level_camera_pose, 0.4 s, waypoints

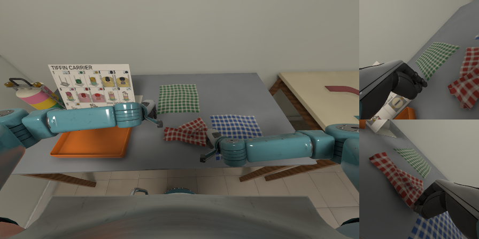R 138 541 232, 0 100 2, -6 -2 100, 0, tips 13 43 122, 17 54 124, 4 53 123. L -126 458 333, 0 99 10, -6 10 -99, 0, tips 14 -52 117, 25 -49 125, 4 -46 123. Base. Head 0 55. Camera 612, 0 82 57, 100 0 0
R535635308500600502494498600000t500500500i500500500m500500500 L469615333500599510494510401000t500500500i500500500m500500500 B500500500 E500500

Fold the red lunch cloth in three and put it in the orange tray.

R536639304500600500491500600000t505524488i502483492m501494497 Lt495509503i501496501m500494502 B500499500
